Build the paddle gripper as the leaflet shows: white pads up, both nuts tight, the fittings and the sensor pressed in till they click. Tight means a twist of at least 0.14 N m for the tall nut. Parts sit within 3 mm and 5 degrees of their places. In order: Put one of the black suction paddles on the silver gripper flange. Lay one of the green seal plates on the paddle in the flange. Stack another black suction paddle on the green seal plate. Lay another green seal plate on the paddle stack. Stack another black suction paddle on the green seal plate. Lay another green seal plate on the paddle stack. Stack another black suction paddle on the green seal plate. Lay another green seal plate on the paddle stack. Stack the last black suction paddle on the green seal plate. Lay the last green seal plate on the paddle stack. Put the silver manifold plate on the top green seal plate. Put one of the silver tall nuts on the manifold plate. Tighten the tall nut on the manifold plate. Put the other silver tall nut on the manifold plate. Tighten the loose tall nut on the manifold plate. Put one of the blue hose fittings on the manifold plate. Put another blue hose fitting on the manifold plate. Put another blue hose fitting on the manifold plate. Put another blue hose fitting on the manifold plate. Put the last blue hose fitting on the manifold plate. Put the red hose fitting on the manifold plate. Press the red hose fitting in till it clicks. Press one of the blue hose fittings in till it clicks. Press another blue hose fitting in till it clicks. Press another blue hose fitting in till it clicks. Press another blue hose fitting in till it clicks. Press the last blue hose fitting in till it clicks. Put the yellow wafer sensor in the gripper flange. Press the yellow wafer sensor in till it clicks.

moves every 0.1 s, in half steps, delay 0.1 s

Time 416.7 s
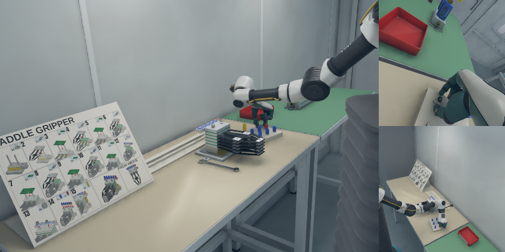C520 R574629606500600500586500551011t515529624i515566625m506543574r491540566l478539559e609569535

Rt500506499i501493498
Rm500500497r500500497
Rt500503499i500496499m500500497l500501498
Rt501503499i501496499m500500497r499501498
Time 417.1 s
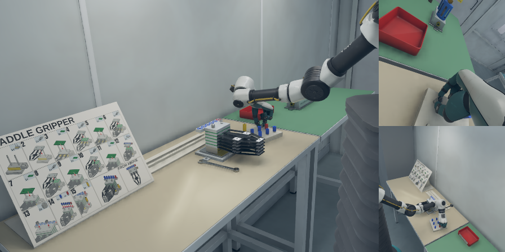C520 R574629606500600500586500551002t515534623i516560624m507543570r491540562l479539556e609569535

Rt501504499i501494499m500500497r499501498l500501498
Rt501506498i501493498m500500497r500501497l500500498
Rt501508498i501492498m500500497l500501498
Rt501509498m500500497r500501497l500501498
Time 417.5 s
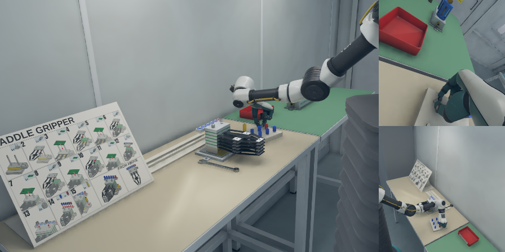C520 R574629606500600500586500551001t516535623i516559624m507543567r490541559l478540554e609569535

Rm500501498l500501498
Ri501491497m500501498
Rt500509497r500501499
Rm500501499l500500499
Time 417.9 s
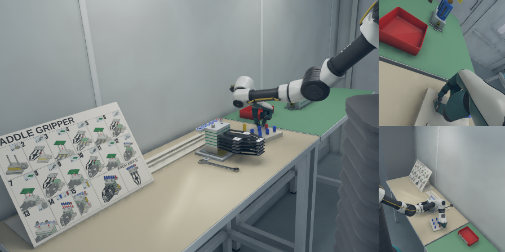C520 R574629606500600500586500551001t516535623i516559624m507544564r490542557l478542552e609569535

hold
hold
R499480496500498500500
R498464494500492500500
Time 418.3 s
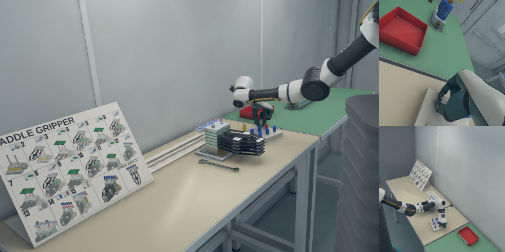C520 R574629606500600500586500551002t515535623i516559624m507545563r490543556l478542551e609569535

R487448490500472500500
R479446483499450498500
R470448475499434498500
R468454472500426500500
